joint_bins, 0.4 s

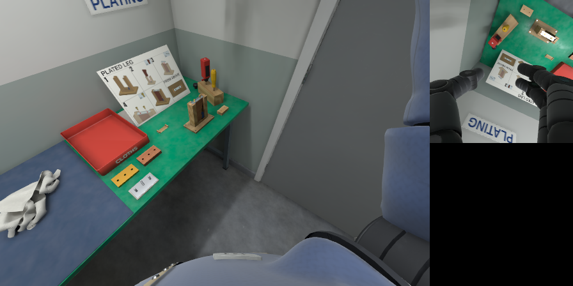R joints 136 13 -129 62 -72 45 -17, 975 -124 535, 26 11 -96, -88 44 -19, 59, tips 0 -43 177, 15 38 178, -15 38 178. Torso joints 607. Base. Camera 134 -16 619, 64 -12 -76, -18 -98 0

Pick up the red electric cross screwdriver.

105 151 152 151 144 84 192 94 128 130 128 128 129 128 128 129 128 128 128 128 128
